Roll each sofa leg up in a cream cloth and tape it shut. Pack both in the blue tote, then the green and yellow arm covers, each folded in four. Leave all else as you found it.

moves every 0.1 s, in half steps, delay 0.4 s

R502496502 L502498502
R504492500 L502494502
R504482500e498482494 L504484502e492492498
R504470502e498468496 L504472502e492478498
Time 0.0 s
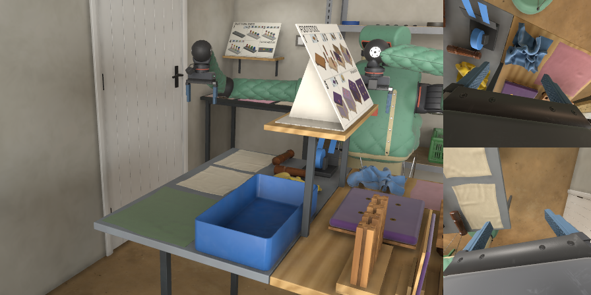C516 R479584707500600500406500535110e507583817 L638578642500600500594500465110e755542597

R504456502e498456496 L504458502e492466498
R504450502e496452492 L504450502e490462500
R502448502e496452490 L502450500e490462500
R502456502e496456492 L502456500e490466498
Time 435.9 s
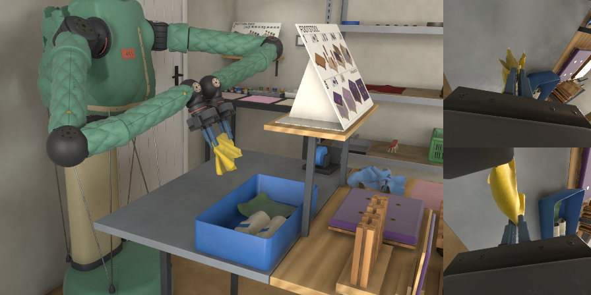C516 R495610622542588478578452459007e389585544 L509610647536587467577453458006e555529767

R450542533496502494500 L452542537498500494500
R448542533494500492500 L450542537496500492500e490548492
R446544533494500490500 L448544535494498490500e490552490
R446544531494500488500 L446546537494498488500e488558488
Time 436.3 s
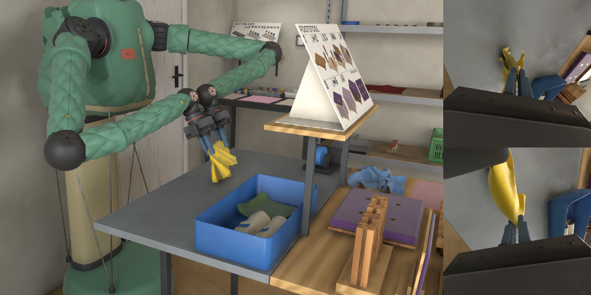C516 R491618626542588478578452459007e386589545 L504618651536587467577452458006e554535767

R444544531492500486500 L446544535492500486500
R446542529490500484500 L448542531492500484500
R450538525490500484500 L454538529492500482500
R454536523490500484500 L456536529492500482500e482554478
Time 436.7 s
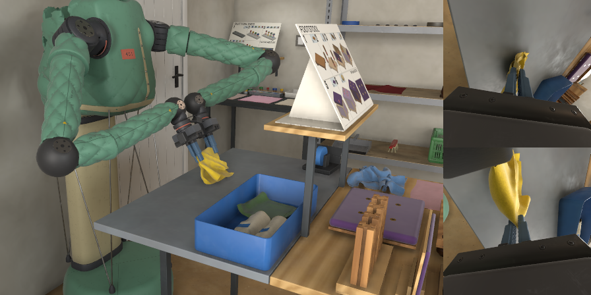C516 R480627633547585475575447460007e379595548 L493627658540584464575447460006e552545766

R462528520492500486500 L464528524492500486500
R470520516494500490500 L472520520494500490500
R480514512496500494500 L482514514496500494500
R488510508496500496500 L490510510498500494500
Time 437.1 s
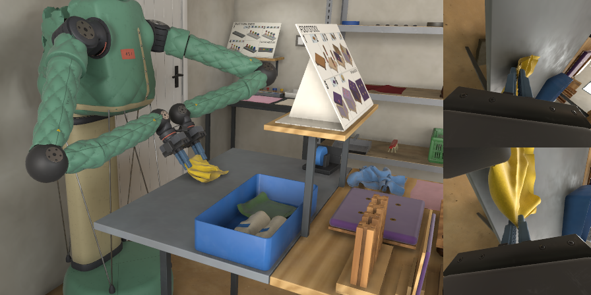C516 R469636639556577470568437463007e370601551 L482636664549577460568437463006e549559761

R492506504
L498500506
hold
hold
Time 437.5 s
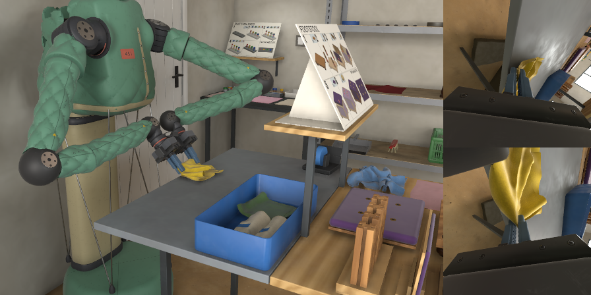C516 R463641642562572467563430466007e364604554 L476641667555571456563431465006e546567758

R496498502500500498512
R492502502
R488506504500500500522
R488504506
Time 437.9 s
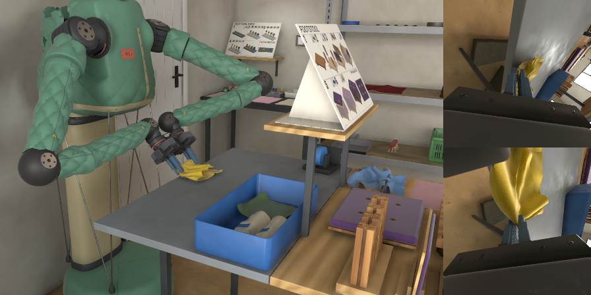C516 R462642643562571467563429467007e363605554 L475641668556571456562430465006e545568758

R486502504498500500508
R482498494e492486488
R482492482500500500500 L500498502498500500500
R484482472504500504500
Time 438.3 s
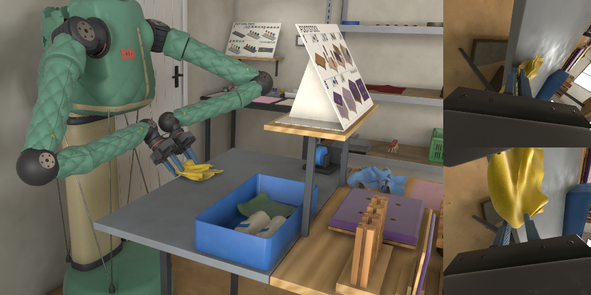C516 R461642643562571467562429466036e362605554 L476641668556571456562430466006e545568758

R486472464506500512496
R496464466510500520500 L498498502
R512458474514500524489
R534456482518498528500
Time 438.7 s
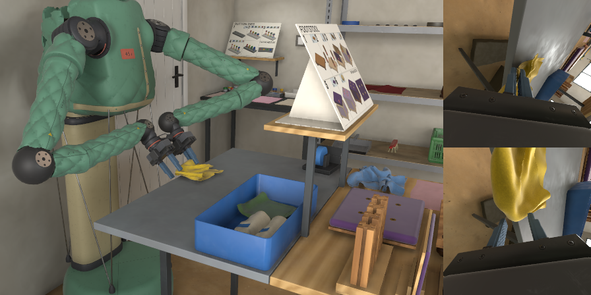C516 R458642641562571467562429467044e359602552 L476641668556570456562429466006e545568758

R548456493522496528492
R554464503526496528500e566472485
R552478513526496528492
R552488523526496528500
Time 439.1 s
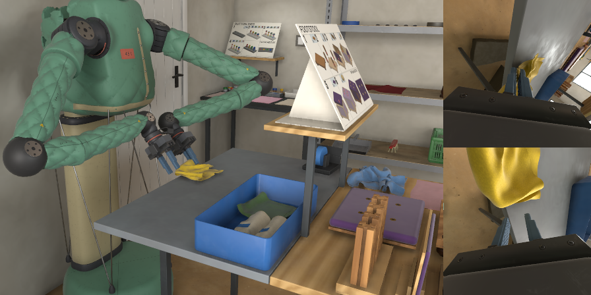C516 R457635634553580472571441462032e359593545 L475641668556570456562429466006e545568758

R552496529526498528496
R548506533526498528500
R540516533524498528500
R532526532522500526500
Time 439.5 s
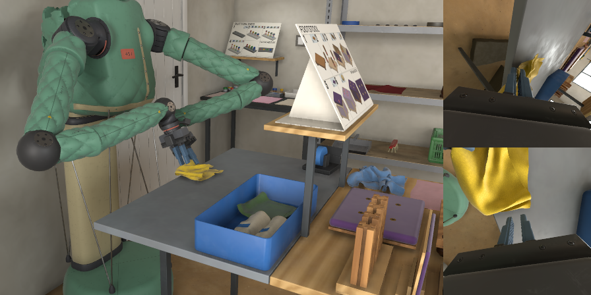C516 R469629633534593489582464456016e371588542 L476642668556570456562429466006e545568758

R522532528518500522500
R512538522516500516500
R506538514512500510500
R500520506506500506500
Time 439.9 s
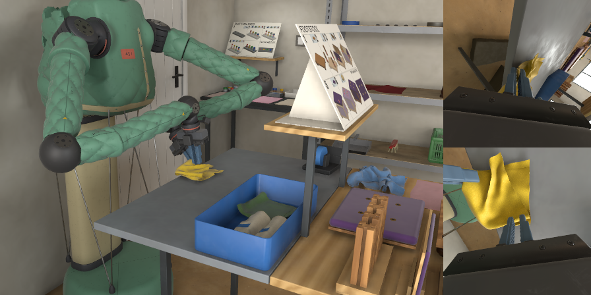C516 R479630640513599508588492453012e385591546 L476642668556570456562429466006e545568758

R500506502
R500498502
hold
R498498502
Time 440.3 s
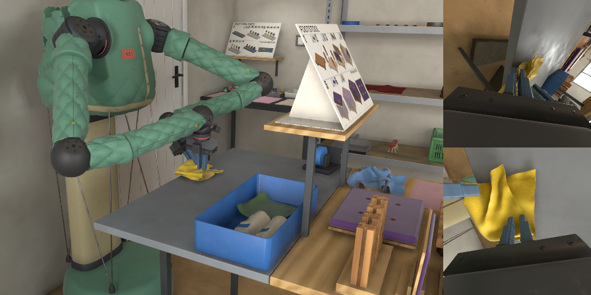C516 R482638644500598519588509453012e389596550 L476642668556570456562429466006e545569758

R496502496
R494506490
R492504484
R492500478
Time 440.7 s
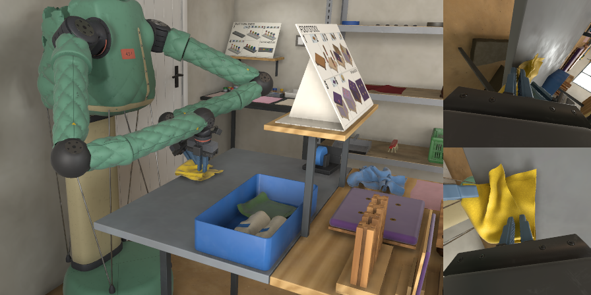C516 R483639644499598520588511453012e389596551 L476642668556570456562429466006e545569758

R490500474
R488500474
R490498476
R490498472
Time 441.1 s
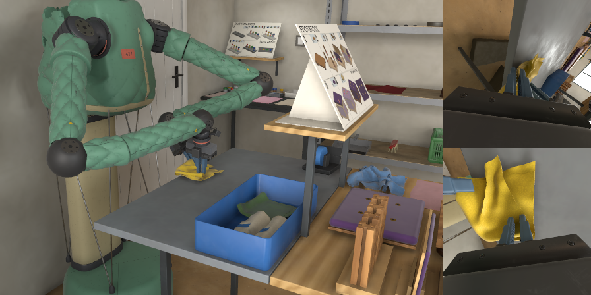C516 R481641641499598520588511453012e387595549 L476642668556570456562429466006e545569758

R492498472
R492498476
R494498486
hold
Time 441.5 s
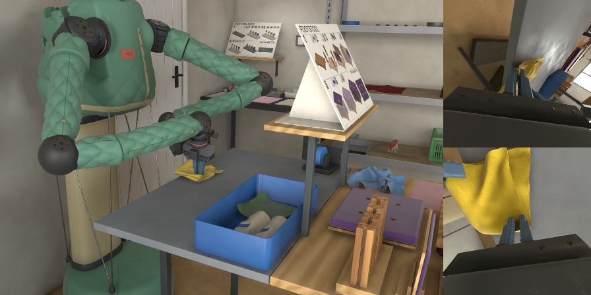C516 R480641635499598520588511453012e382593547 L476642668556570456562429466006e545569758

hold
R500498504
hold
hold
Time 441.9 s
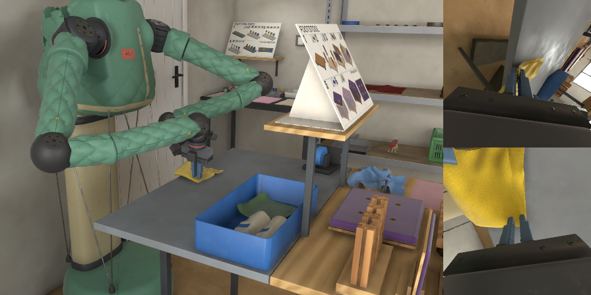C516 R478641630499598520588511453012e378590544 L476642668556570456562429466006e545569758

R498492498498500498500
R496484492494500496508
R494470494486500490500
R490460502480500484528
R480456512476500478500
R470458522474500474527
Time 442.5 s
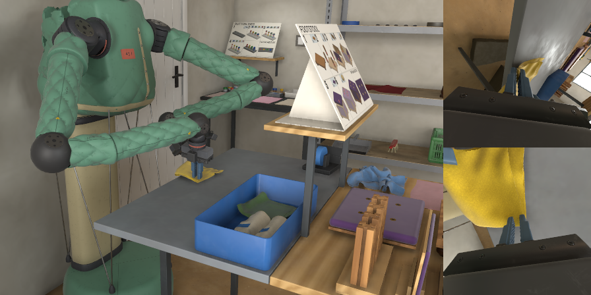C516 R478641630499598520588510453012e378590544 L476642668556570456562429466006e545569758

R460468531474500472500
R453482539474502472518
R445498545474502472500
R439514549474504472509
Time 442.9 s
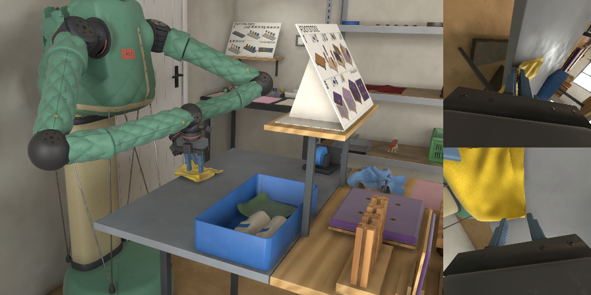C516 R476634630511599507588494453040e377588543 L476642668556570456562429466006e545568758

R447530543476504472500
R462542534478502470500
R476548524480500470500e472530522
R488546514484500472500e478520518
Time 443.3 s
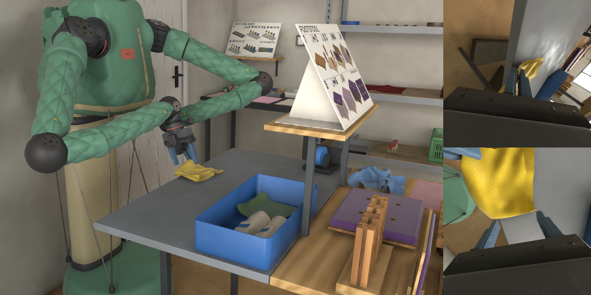C516 R466630637532594488583466456078e374592545 L475642668556570456562429466006e545568758

R496528506490500484500
R498508504
hold
hold
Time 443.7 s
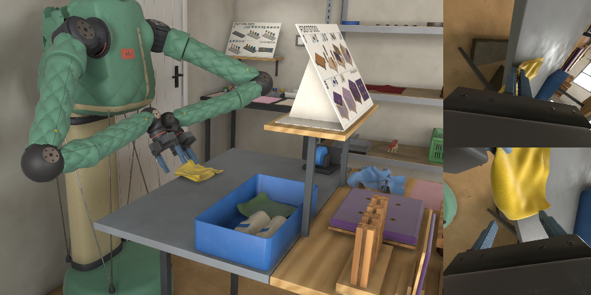C516 R457639645551582473572442461087e367601551 L475641668556570456562429466006e545568758

R500514502494500492492
R502530500490500484482
R502526500494500488500
R504514500498500496483
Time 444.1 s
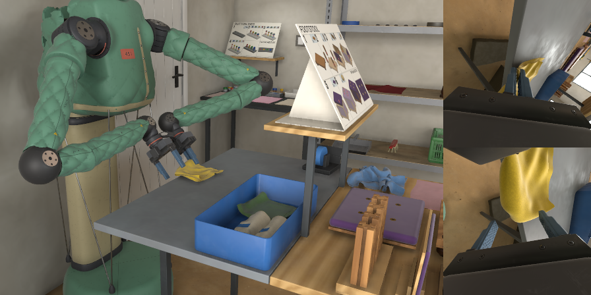C516 R457642645557577470568436464087e365603552 L476642668556570456562429466006e545568758

R506504498
R506498498500500500487
R506492498
R506490498500500500488
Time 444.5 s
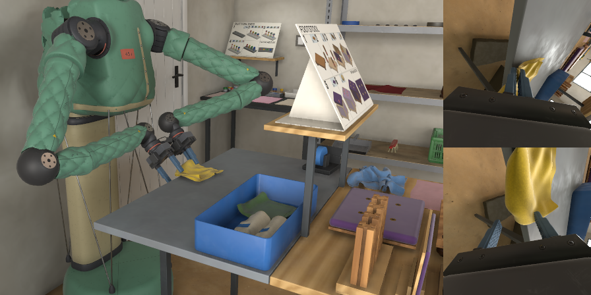C516 R457647645562571467563429467069e363604554 L475641668556570456562429466006e545568758

R508488498
R506490500500500500490
R506486500500500500490
R506488498500500502490
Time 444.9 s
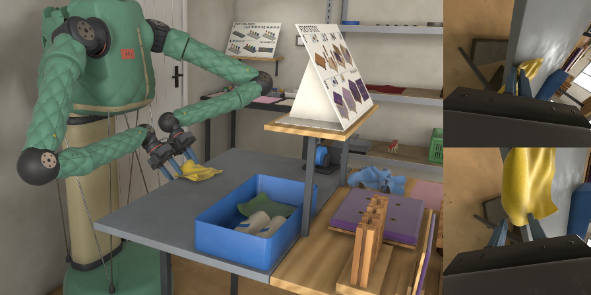C516 R459647644562571467562429467043e363604554 L476642668556570456562429466006e545568758

R506486498500500500490
R504486500500500500494
R502486500500500500494
R504488500
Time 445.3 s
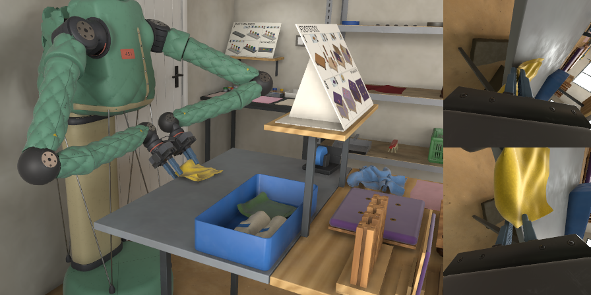C516 R460645643563570467562429467021e364604553 L476642668556570456562429466006e545568758

hold
R500496502
R498496502498500500490
hold
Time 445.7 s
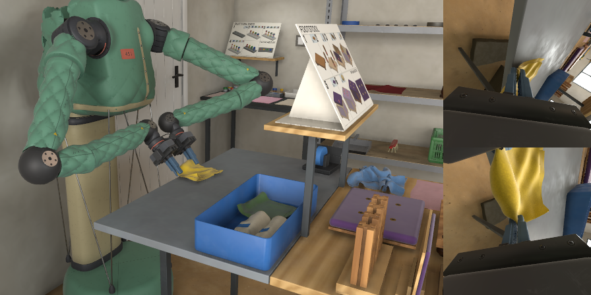C516 R461643643563571467562429466005e365603552 L476642668556570456562429466006e545568758

hold
hold
R502488500502500504500 L500490502502500502500
R504478500504500508500e518486488 L502478500504500506500
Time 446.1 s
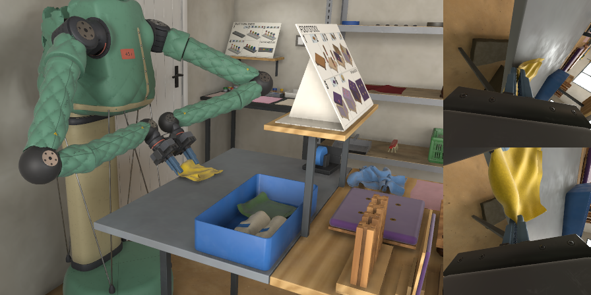C516 R462642642563570467562429467004e365603552 L476642668556570456562429466006e545568758

R508466498508500514500 L506466498508500514500
R510456496510500518500 L510458496510500518500e520450518
R512448496510500520500 L512450494510500520500e522442520
R516442494510500520500 L514444492510500520500e520438522
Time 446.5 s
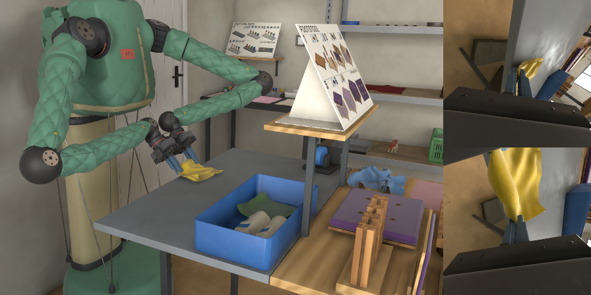C516 R462640642561572467563431466004e366602552 L476640668555571457563430465006e545568758

R520438490512500520500 L520436490510500520500e520432526
R524438484510500520500 L524438486510500520500e518432524
R530436480508500516500 L530436480508500516500
R534438476506500510500 L534438474506500510500
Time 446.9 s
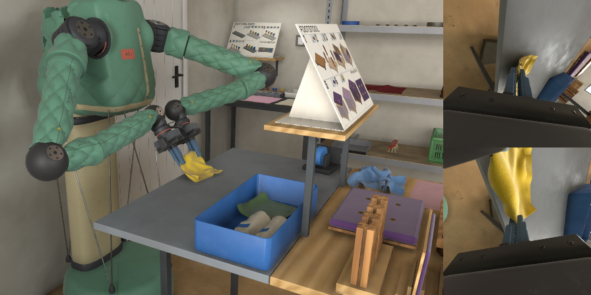C516 R464631641551582473572442462004e372599549 L478631666545581462572442461006e549559761

R538440468502500502500 L538440468
R540442463498500498500 L540442463498500498500
R541444455494500494500 L541444455496500492500e506456484
R539448448492500488500 L539450448494500488500e504462472
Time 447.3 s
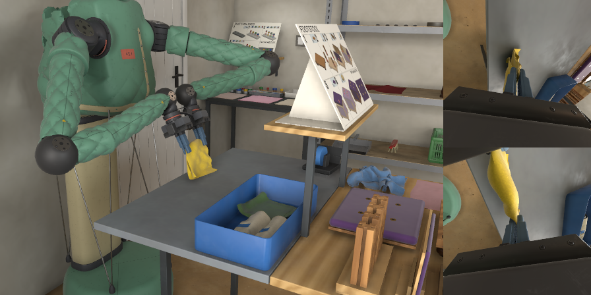C516 R471618637540589479579455458004e380593546 L484618662534588468578455457006e553545765

R537452440492502484500 L535452438490500484500e502470462
R533458438490500482500 L531456436488500482500e501478458
R519472460494500488500 L519472460492500488500
hold
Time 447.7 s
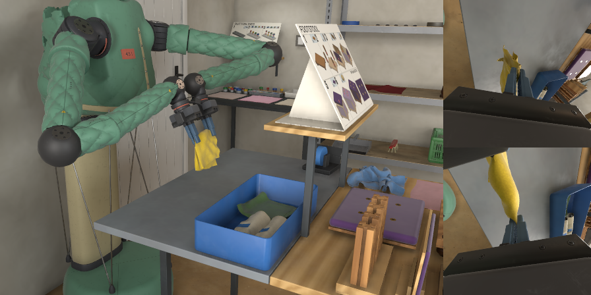C516 R479606628542588477578452459003e384585542 L493606653536587467577452458006e554534764

R500496504498500498500
hold
hold
hold
